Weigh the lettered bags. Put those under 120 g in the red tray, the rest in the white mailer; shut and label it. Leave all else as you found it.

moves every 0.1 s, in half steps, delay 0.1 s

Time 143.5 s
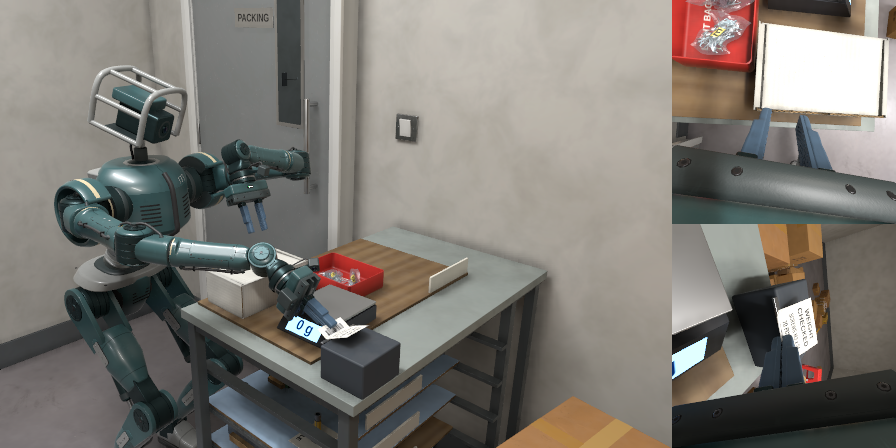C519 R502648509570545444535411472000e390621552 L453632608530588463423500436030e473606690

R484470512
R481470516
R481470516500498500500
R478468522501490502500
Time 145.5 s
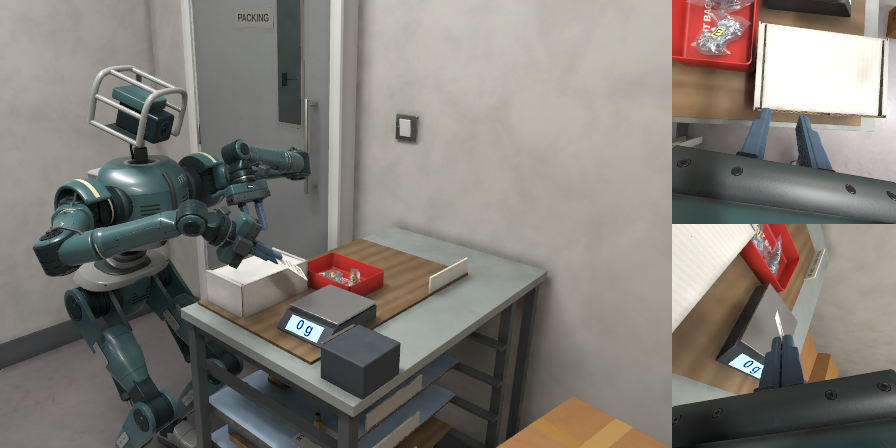C519 R471626550578553534551415516000e356618533 L453632608530588463423500436030e473606690

R451504559499460498500e485512495 L529478446495514499500
R444506558499460498500e478512494 L542470429495522499500
R439506559499460498500e481512495 L547472426495528496500
R439512561498462497500 L534494439497526495500
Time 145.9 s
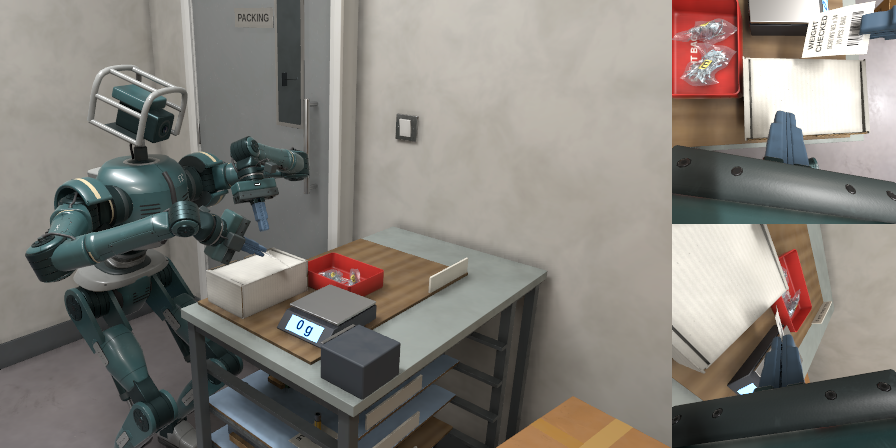C519 R459627562566553554543415531000e352621532 L460627596526587458416498445000e472605686

R444514563496466498500 L516516456498520497500
R461520553497478499500 L503518477499510498500
R480520537499490498500 L502508492
R492514518500496500500
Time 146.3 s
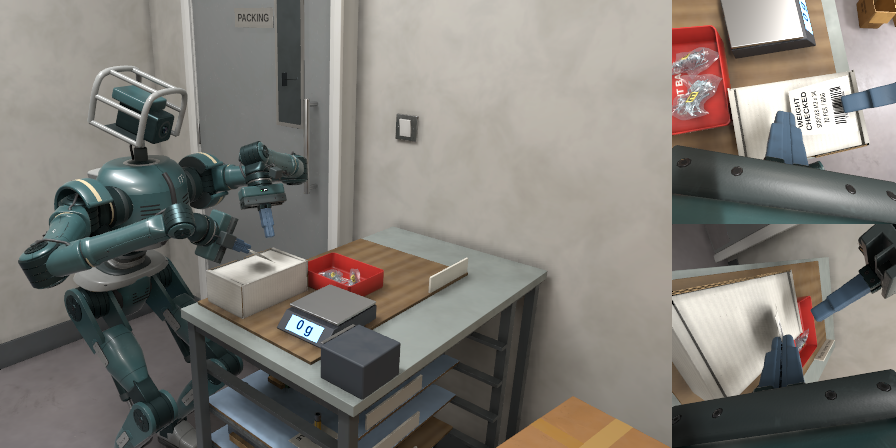C519 R449630574554553565534415541000e348625531 L463629589522586454410500456000e471607681

hold
R501502502
hold
R501504502 L500504500
R507520505 L497526495
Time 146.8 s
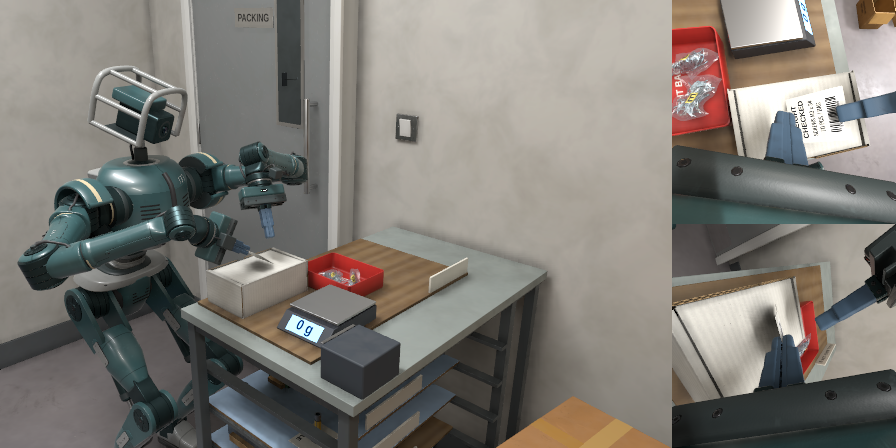C519 R449632576554553566533415541000e348626531 L463629588523586454410500456000e471608681

R512538509 L494550490
R512542509 L493562488
R509534508 L491558489
R506520506 L494546494
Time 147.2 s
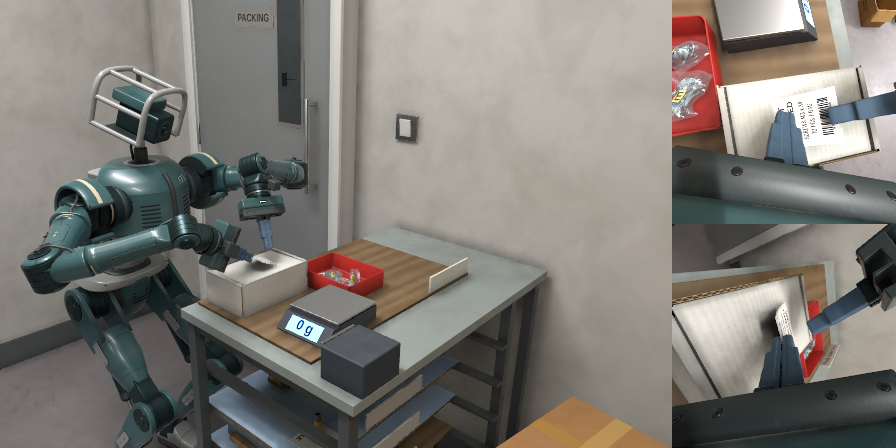C519 R451638577553553566533415541000e349628531 L462638587523586454410500456000e471612680

L498534497
R500500500 L500518500
hold
hold
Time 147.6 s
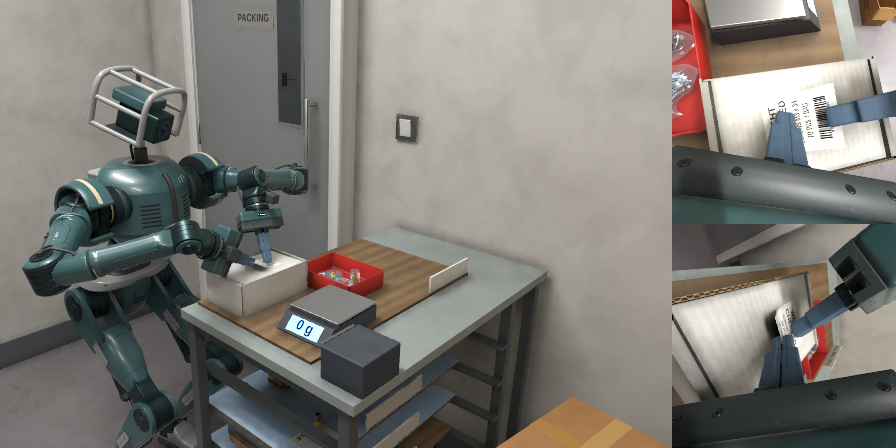C519 R452640578554553566533415541000e350630531 L461644586523585453410500456000e472615680

R500500500500500500520
hold
hold
hold
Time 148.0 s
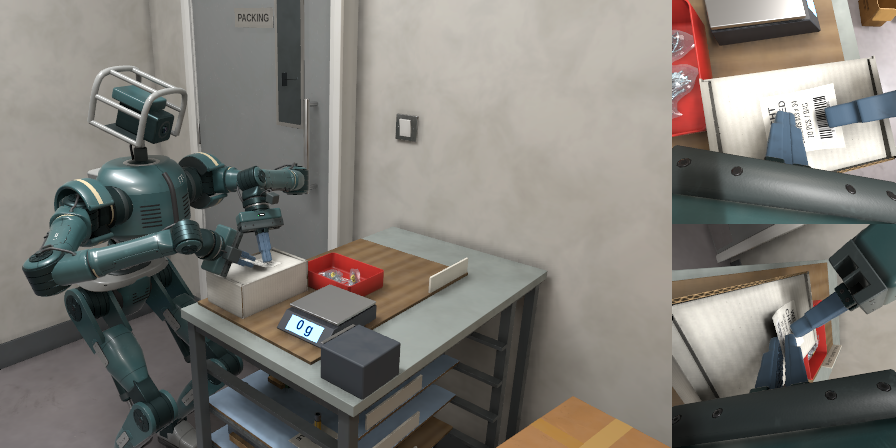C519 R452640578554553566533415541010e349630531 L461644586523585453410500456000e472615680

hold
hold
R491502489
R477500472
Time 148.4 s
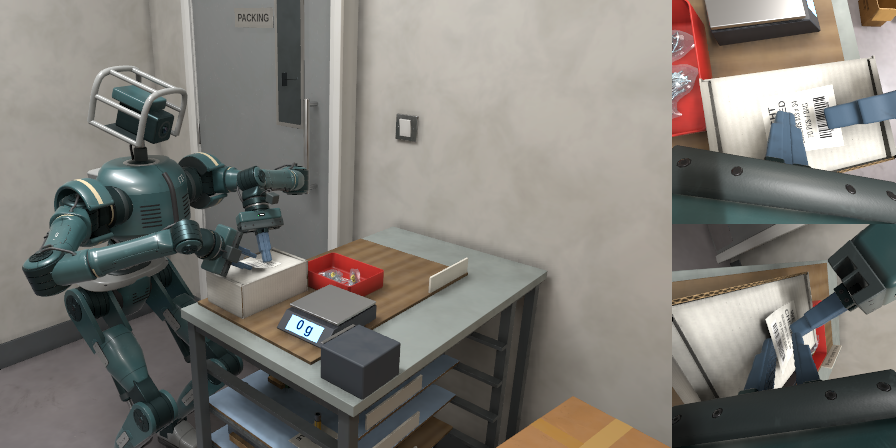C519 R451640578554553566533415541020e349630531 L461644586523585453410500456000e472615680

R466502462
R465506460e465496495
R476510470
R488520484 L501510502
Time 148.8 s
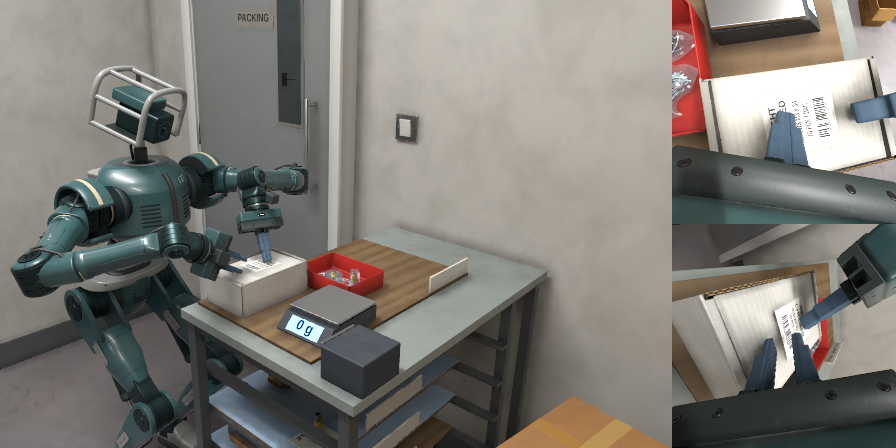C519 R446640571554552566533415541019e343630530 L461644586523585453410500456000e472615680

R495522491 L495510496
R496520493 L486510485
L478510474
L472510468
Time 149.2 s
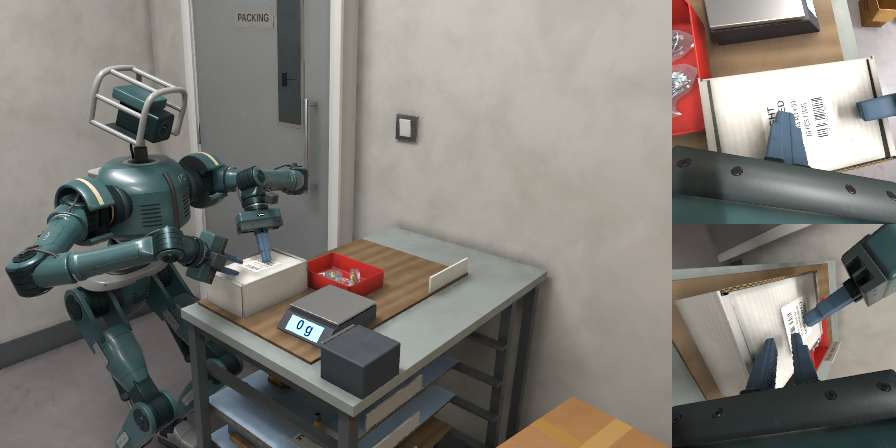C519 R444641570555551566531414540018e341630530 L461644585524585453411500455000e471615679

L471510466501502502500
L474510467
L474510467
R501520502 L473510465
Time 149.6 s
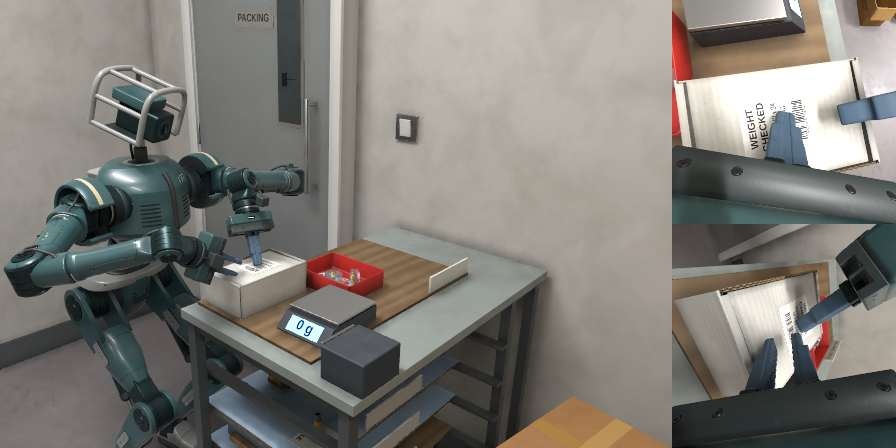C519 R444641569555551566532414541019e340630530 L455644579523586454410501456000e469614672

R499506498501502506500 L478494478503500501500
R495482491504508511500 L486464496503500498500
R492462486506516518540 L503430521505498493540
R490454487508524518540 L514412548509494488540
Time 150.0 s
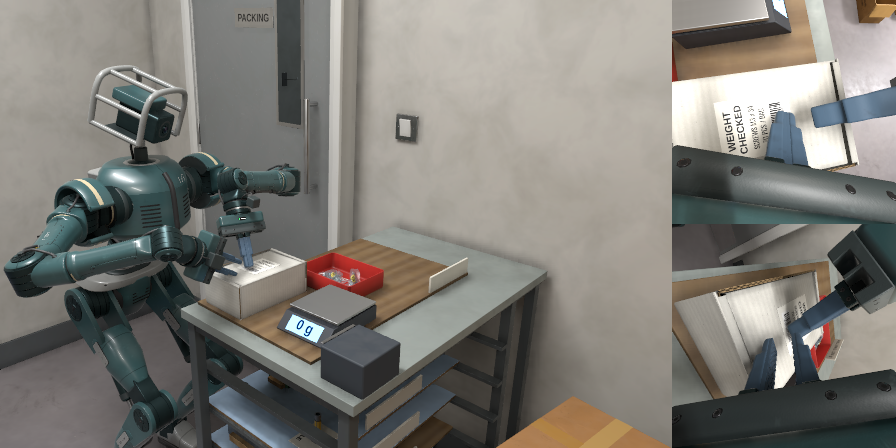C519 R443640568555552565536415538020e340629530 L451642575524586455410502456000e466612667

R494462490510528522540 L525414567512492488540
R494470490510530522537 L534428578511492491540
R495470491510530522500 L539442586507490496540
R495472491512530521500 L541448590502490499540
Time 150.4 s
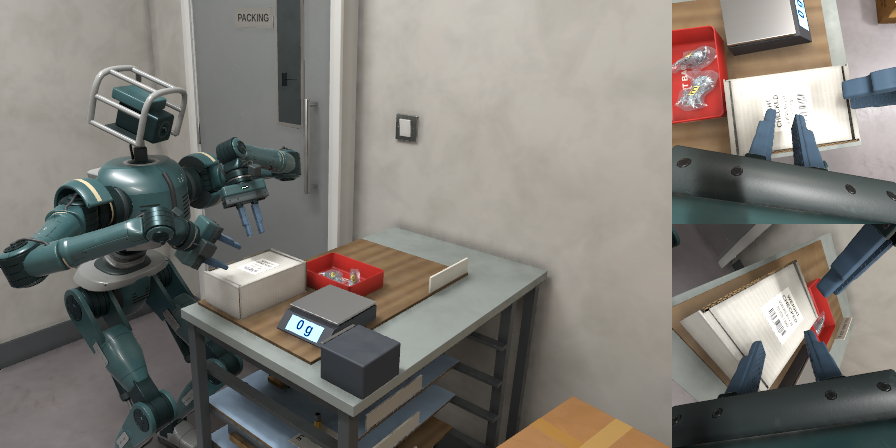C519 R442631565558557558554420524051e338623530 L456624588532587463413512452025e467601673

R495474491512532521500 L539452591499490505536e519482584
R495474491511532519500 L540454588495492512500e517492585
R494474490509532520500 L536454578492492514500
R495476491511532519500 L528460560492494514500
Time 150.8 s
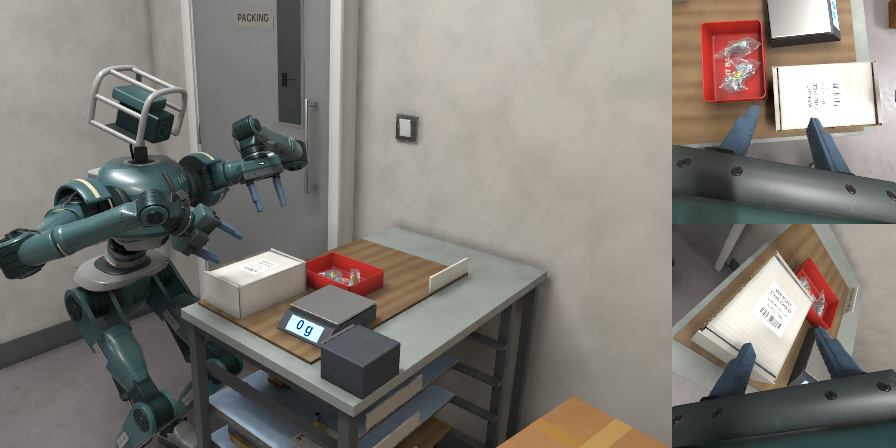C519 R440625564562561549569428503070e336618530 L464613607532588464416508446061e470597690

R495478491511532519500 L516472535496496509500
R493478492511532519500e495468503 L508486514
R493476495510532517500e498468504 L501498502500500500500
R492476493510532517500
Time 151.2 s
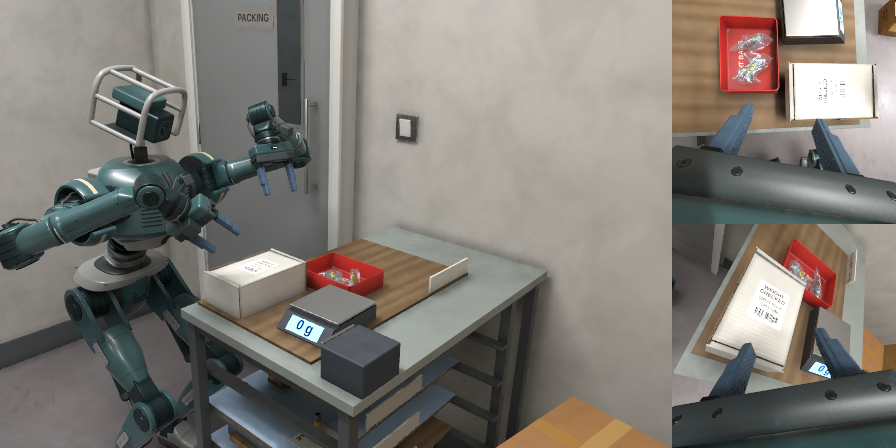C519 R439620562563567539577439480070e336613530 L468607616527588461418500443070e472598699

R493480495510532517500
R493480495510534517500 L502500499
R489480502512534516500
R489480504512532516500
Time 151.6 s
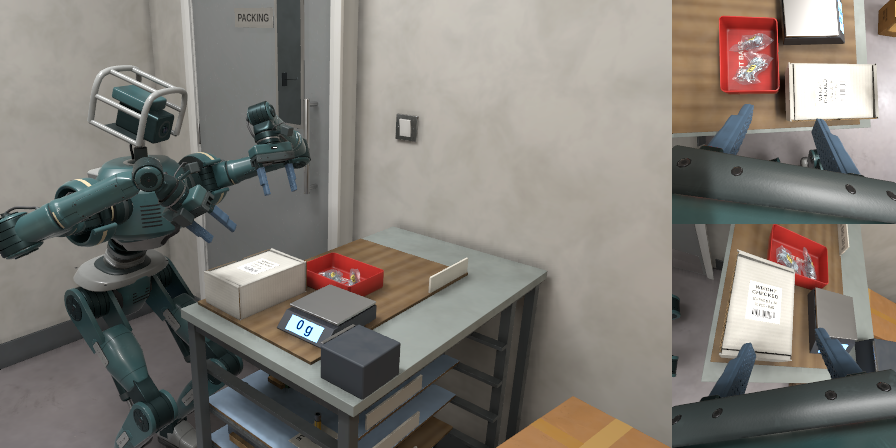C519 R437615561563572529576451457070e336608531 L468607616527588461417500444070e472598699

R488482507512532516500
R488482507511534515500
R487484510511534515500
R486484513512534516500
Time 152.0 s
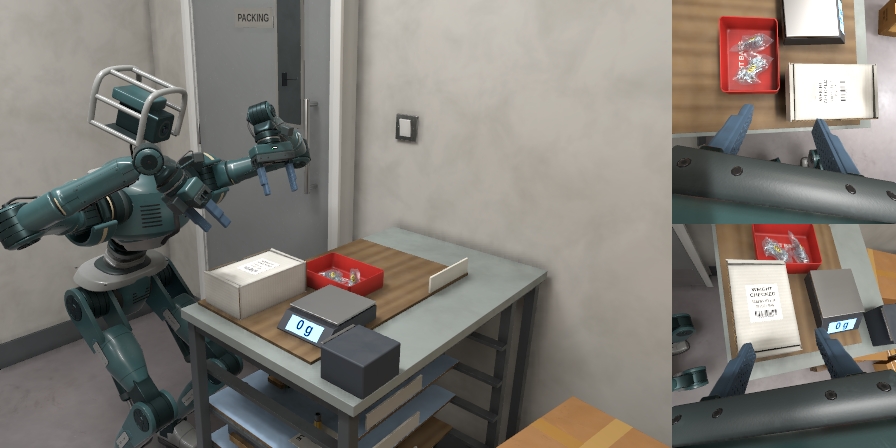C519 R435611562560577520568464436070e337603532 L468607616527588461417500444070e472598699

R487486514514534515500
R487486514513534514500
R487486514513534514500
R489484518513534514500e509468511
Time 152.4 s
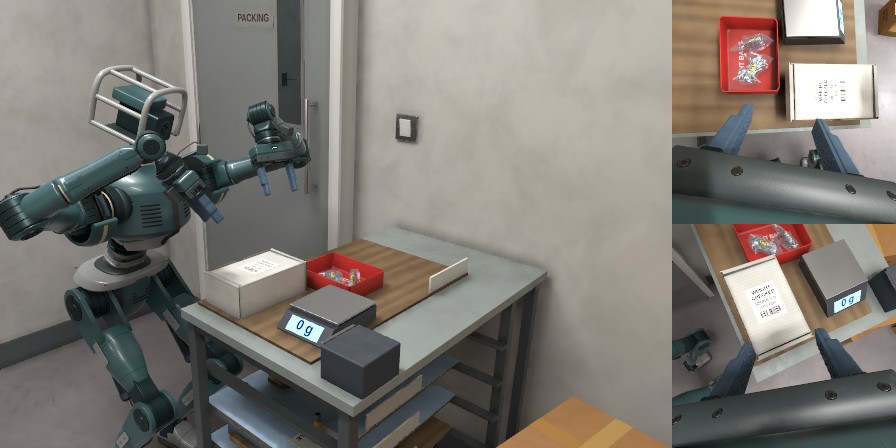C519 R432608565556582513552478418070e339598533 L468607616527588461417500444070e471598699

R488486519513534514500
R487488521513534514500
R486488520514532513500
R486484515514532513500
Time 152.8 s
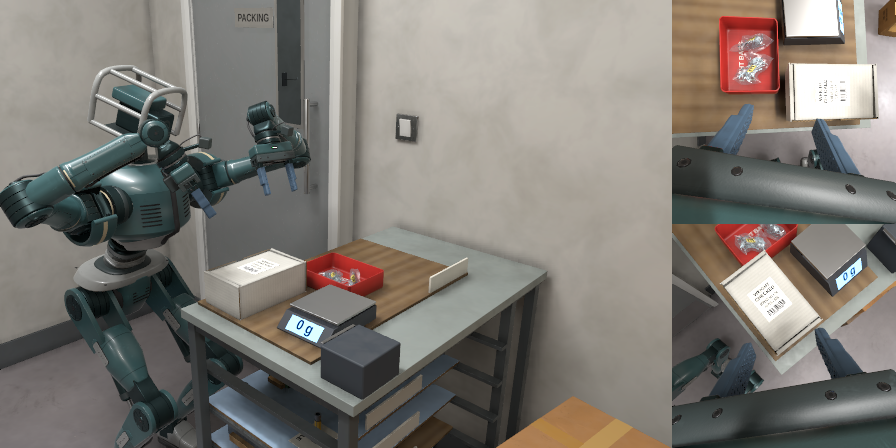C519 R429605569550586508531490406070e341592536 L468607616527588461417500444070e472598699

R488484507512526509500
R495492503506514506500
hold
hold
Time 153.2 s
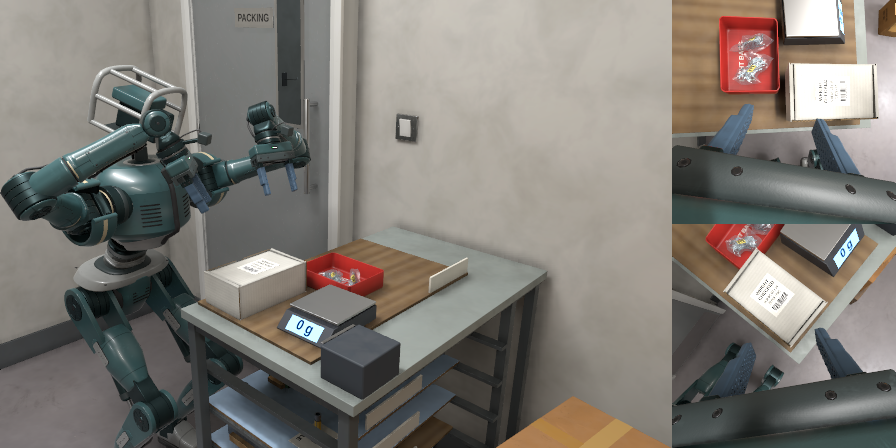C519 R427602571545589506514500401070e342589537 L468607616527588461417500444070e472598699

hold
hold
hold
hold
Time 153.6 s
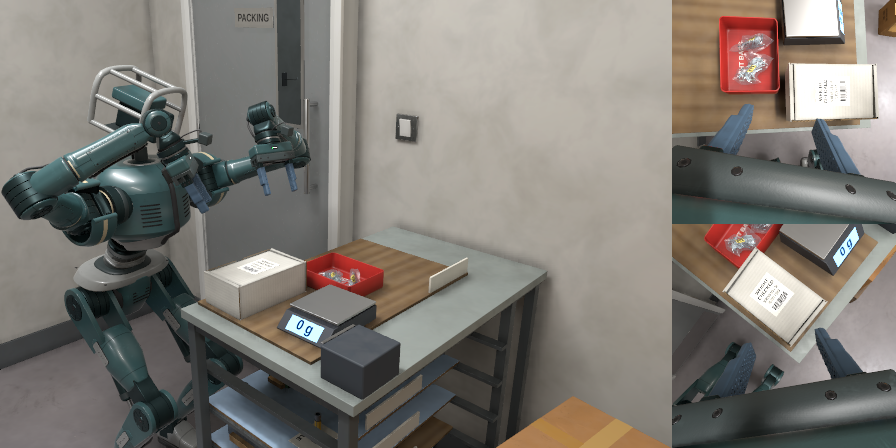C519 R427602571545589506514500401070e343588537 L468607616527588461417500444070e472598699

hold
hold
hold
hold
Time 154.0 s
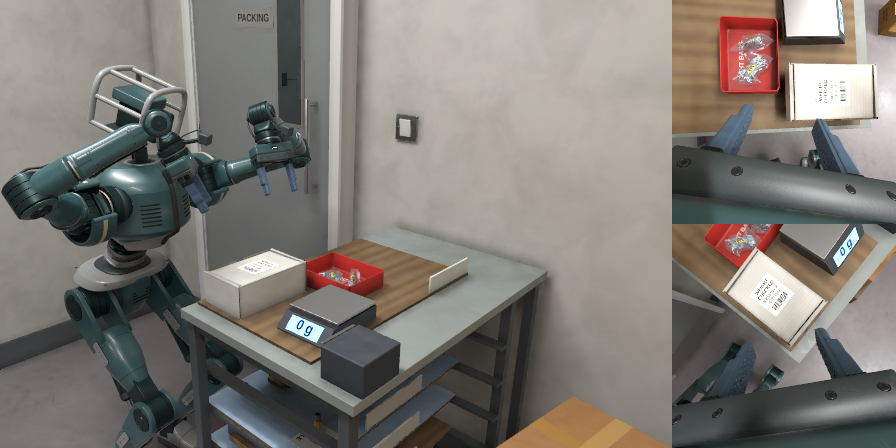C519 R427603571545589506514500401070e343588537 L468607616527588461417500444070e472598699

done
